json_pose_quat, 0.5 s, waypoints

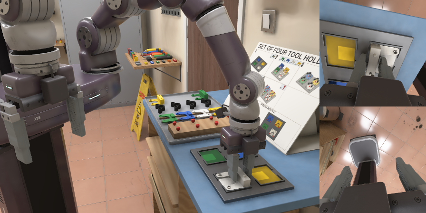R 312 -159 229, 0 0 -100, 0 -100 0, 94. L 517 195 32, 0 0 -100, -66 -75 0, 29. Base. Camera 706 -377 444, -56 74 -37, 81 59 -4
{"right": {"position": [0.312, -0.159, 0.229], "rotation": [0.000, -1.000, 0.000, 0.001], "gripper": 0.094}, "left": {"position": [0.517, 0.195, 0.032], "rotation": [0.000, 0.936, -0.351, -0.001], "gripper": 0.029}, "base": [0.000, 0.000, 0.000]}

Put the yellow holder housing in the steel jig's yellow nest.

{"right": {"rotation": [-0.001, -1.000, 0.000, 0.000]}, "left": {"position": [0.516, 0.198, 0.054], "rotation": [0.000, 0.936, -0.351, 0.000]}}
